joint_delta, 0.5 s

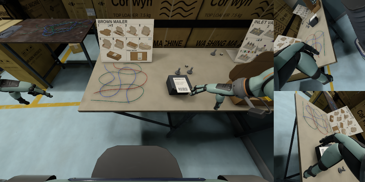R joints -12 94 19 138 110 -60 17, 326 -279 1052, 0 -1 -100, 71 71 0, 81, tips 12 -10 103, 18 90 104, 4 89 105. L joints 5 59 32 113 148 -132 5, 327 408 1059, 0 0 -100, -41 91 1, 48, tips 13 1 104, 13 -82 105, 5 -37 62. Torso joints 290. Base. Head 0 49. Camera 108 0 1410, 60 0 -80, 0 -100 0

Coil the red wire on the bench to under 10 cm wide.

R501500497500498501499500t500500500m500500500 L642499300425531482369470t501479487i501522486m500500501 T501 B500500500
